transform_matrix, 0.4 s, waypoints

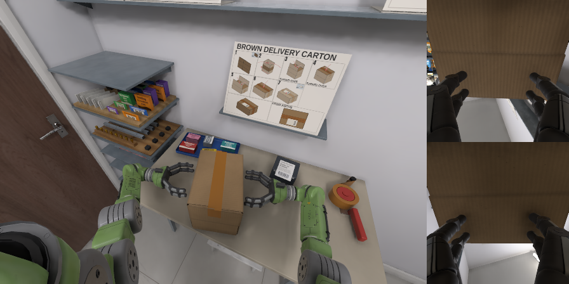R 532 -52 152, -3 100 0, -100 -3 0, 110, tips 18 -63 146, 18 63 147, -18 63 147, -18 -62 147. L 523 209 150, 3 -100 1, 100 3 0, 110, tips 19 63 147, 18 -62 147, -18 -63 147, -18 63 147. Base. Camera 118 17 778, 72 14 -68, 19 -98 0
right matrix: 0.001 -0.999 -0.033 0.532 -0.002 -0.033 0.999 -0.052 -1.000 -0.001 -0.002 0.152; gripper: 0.110; thumb: 0.018 -0.063 0.146; index: 0.018 0.063 0.147; middle: -0.018 0.063 0.147; ring: -0.018 -0.062 0.147
left matrix: 0.002 0.999 0.034 0.523 -0.007 0.034 -0.999 0.209 -1.000 0.002 0.007 0.150; gripper: 0.110; thumb: 0.019 0.063 0.147; index: 0.018 -0.062 0.147; middle: -0.018 -0.063 0.147; ring: -0.018 0.063 0.147
base: 0.000 0.000 0.000

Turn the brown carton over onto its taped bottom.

right matrix: -0.001 -0.999 -0.032 0.531 -0.002 -0.032 0.999 -0.053 -1.000 0.001 -0.002 0.152; ring: -0.018 -0.063 0.147
left matrix: -0.001 0.999 0.035 0.522 -0.003 0.035 -0.999 0.208 -1.000 -0.001 0.003 0.151; thumb: 0.019 0.064 0.147; index: 0.018 -0.063 0.147
